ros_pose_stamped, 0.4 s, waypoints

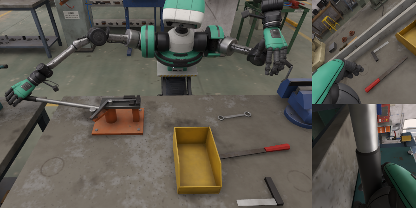R 454 -885 55, 0 -73 -69, 97 -15 17, 20, tips 17 29 124, 21 64 125, 4 65 125, -12 65 122, -27 67 109. L 566 267 326, 1 0 -100, -100 0 -1, 96, tips 15 12 123, 21 -106 124, 4 -106 125, -13 -107 122, -28 -104 102. Camera 1270 -167 707, -77 1 -64, 1 100 0
right_pose: {position: {x: 0.4541, y: -0.8851, z: 0.0549}, orientation: {x: 0.719, y: 0.571, z: -0.245, w: 0.311}}
right_gripper: {position: 0.0205}
right_thumb: {thumb_x: 0.0171, thumb_y: 0.0290, thumb_z: 0.1243}
right_index: {index_x: 0.0213, index_y: 0.0641, index_z: 0.1251}
right_middle: {middle_x: 0.0042, middle_y: 0.0649, middle_z: 0.1253}
right_ring: {ring_x: -0.0124, ring_y: 0.0649, ring_z: 0.1217}
right_little: {little_x: -0.0273, little_y: 0.0668, little_z: 0.1092}
left_pose: {position: {x: 0.5660, y: 0.2667, z: 0.3265}, orientation: {x: -0.709, y: 0.706, z: -0.004, w: 0.001}}
left_gripper: {position: 0.0960}
left_thumb: {thumb_x: 0.0151, thumb_y: 0.0120, thumb_z: 0.1231}
left_index: {index_x: 0.0211, index_y: -0.1057, index_z: 0.1242}
left_middle: {middle_x: 0.0040, middle_y: -0.1062, middle_z: 0.1253}
left_ring: {ring_x: -0.0125, ring_y: -0.1069, ring_z: 0.1215}
left_little: {little_x: -0.0281, little_y: -0.1044, little_z: 0.1022}

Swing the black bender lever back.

right_pose: {position: {x: 0.4662, y: -0.8831, z: 0.0536}, orientation: {x: 0.724, y: 0.566, z: -0.256, w: 0.299}}
right_gripper: {position: 0.0050}
right_thumb: {thumb_x: 0.0155, thumb_y: 0.0524, thumb_z: 0.1176}
right_index: {index_x: 0.0214, index_y: 0.0643, index_z: 0.1251}
right_middle: {middle_x: 0.0042, middle_y: 0.0651, middle_z: 0.1254}
right_little: {little_x: -0.0270, little_y: 0.0670, little_z: 0.1092}
left_pose: {position: {x: 0.5663, y: 0.2666, z: 0.3261}, orientation: {x: -0.709, y: 0.705, z: -0.003, w: 0.000}}
